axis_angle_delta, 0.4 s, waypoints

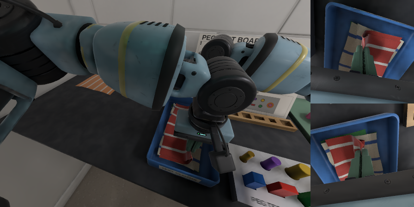R 555 -124 60, 1 2 -100, -19 -98 -2, 2. L 379 -81 60, -1 -1 -100, 18 98 -1, 2. Base. Head 6 43. Camera 230 8 362, 73 7 -68, 10 -100 0

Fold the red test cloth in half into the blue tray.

right position: -0.3 -1.5 -2.0; gripper: 0.3
left position: -0.3 -1.5 -2.0; rotation: -0.84 -0.15 0.51 0.1; gripper: 0.3
